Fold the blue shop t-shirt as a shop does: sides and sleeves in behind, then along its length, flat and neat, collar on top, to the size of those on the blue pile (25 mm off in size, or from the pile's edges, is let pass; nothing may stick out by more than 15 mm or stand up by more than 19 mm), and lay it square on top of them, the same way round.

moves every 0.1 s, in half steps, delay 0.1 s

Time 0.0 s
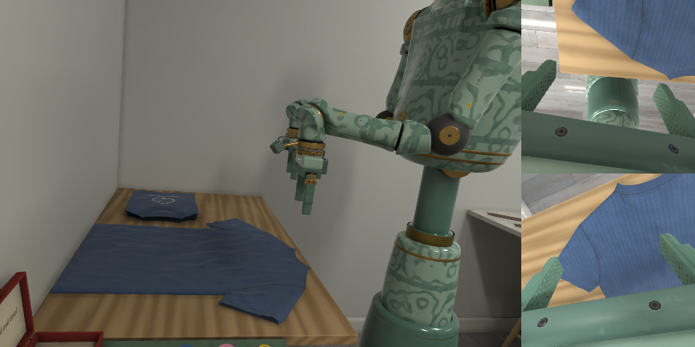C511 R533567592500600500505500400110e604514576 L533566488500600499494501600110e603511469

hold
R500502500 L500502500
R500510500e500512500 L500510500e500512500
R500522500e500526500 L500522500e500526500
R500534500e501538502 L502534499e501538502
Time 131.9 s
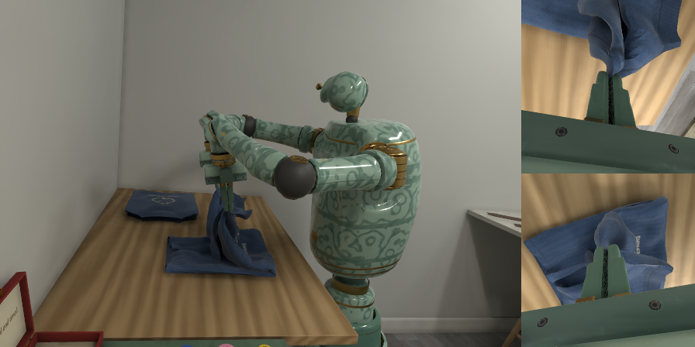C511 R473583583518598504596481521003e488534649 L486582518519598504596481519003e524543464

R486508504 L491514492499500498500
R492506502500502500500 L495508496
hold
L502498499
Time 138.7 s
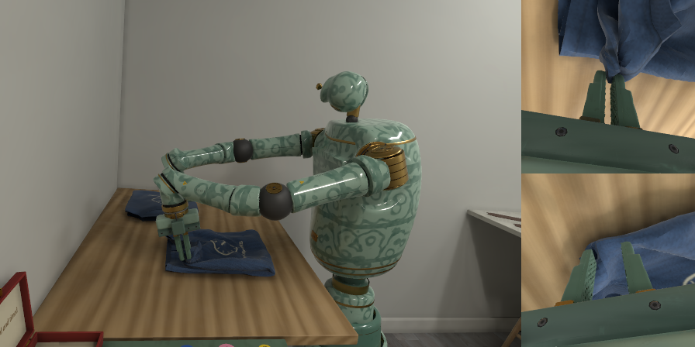C511 R444616578514599503597486519030e487555628 L461618512524597505595475519022e517564488

R499464505499500505500 L498490501500500500507
R500462507499500505500 L496482498499500503500
R502460511499500505500 L496474498500500507500
R505458516499500505500 L497464495499500510500
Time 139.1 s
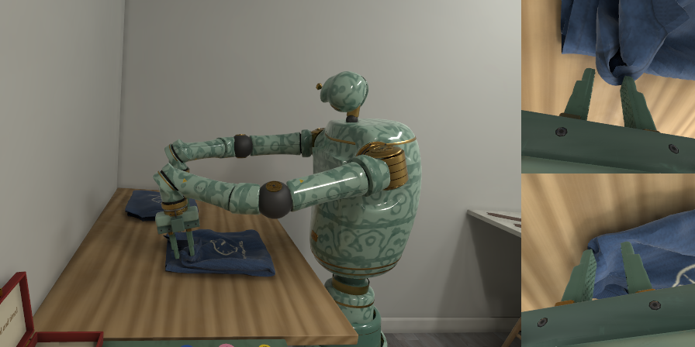C511 R444609579510599502598489519030e486551632 L460615511523597505595476519031e516563488

R509458520499500505500 L498454489497500511500
R511460523499500505500 L505448485495500512500
R515464526499500505500 L512446481496500514500
R518466527499500505500 L523448480498500513500
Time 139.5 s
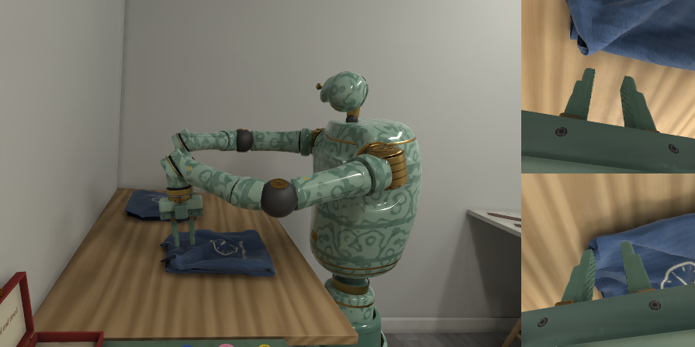C511 R445600584506600501598494519030e486547640 L460606509514599502597486519031e518560481

R521470525 L530452480498500513500
R524476521499500503500 L536458482498498513500
R523480519500500504500 L537464483499498510500
R522482517500500504500 L535472489500500507500
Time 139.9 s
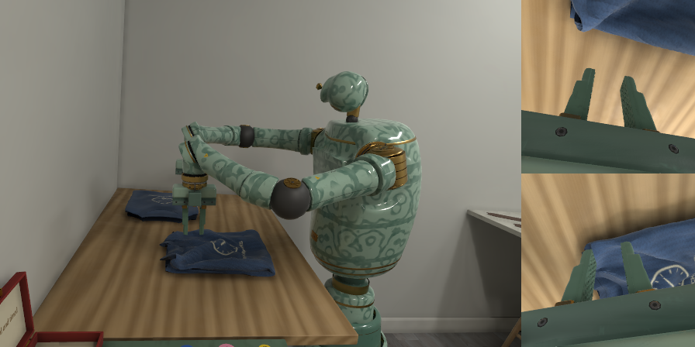C511 R450595589502600500598498519030e488543649 L467596505504600501598496520031e524556469

R520486514499500503500 L530480492499500505500
R511492507 L518488494498500504500
R504498502
hold
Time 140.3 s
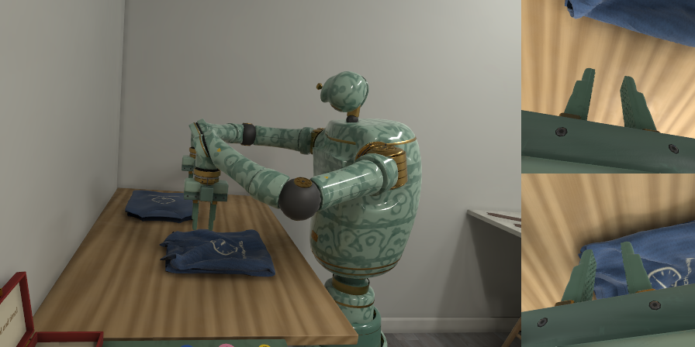C511 R453592591500600500598500519030e489542654 L472592503500600500598500520031e528554462

hold
hold
R504498500500500500512 L504500502500500500512
R518500494 L515502510501500502500
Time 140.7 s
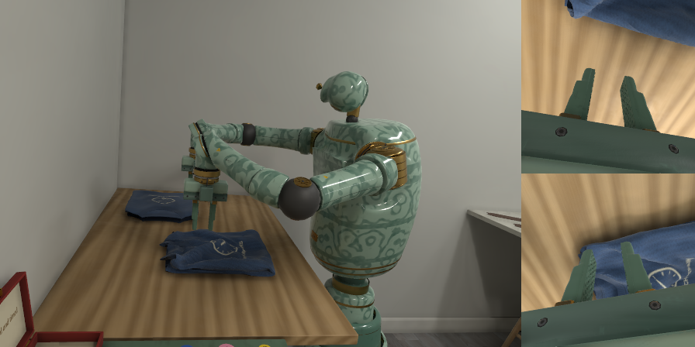C511 R453592591500600500598500519030e489542654 L472592503500600499598500520031e528554462

R532502491499500503500 L526504517e508510493
R544504488 L536504523e509510492
R552506486 L544504528501500502500
R557506483499500503500 L548506530499500503500
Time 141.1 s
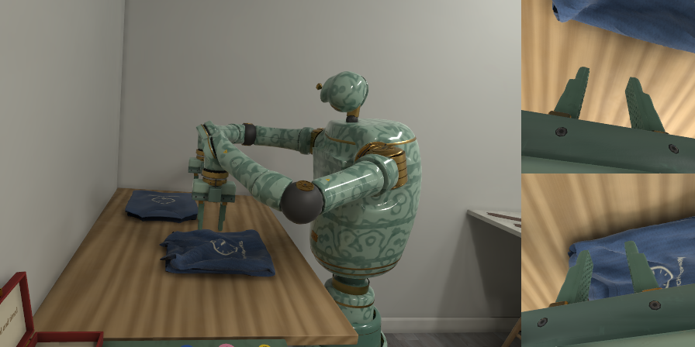C511 R460593589499600500598501519042e490542656 L477593508499600500598501520043e530556461

R562506483 L551508533
R569508483499498503500 L556508537499500503500
R571510482 L560510539
R575510482499500503500e498506497 L563510540501500502500
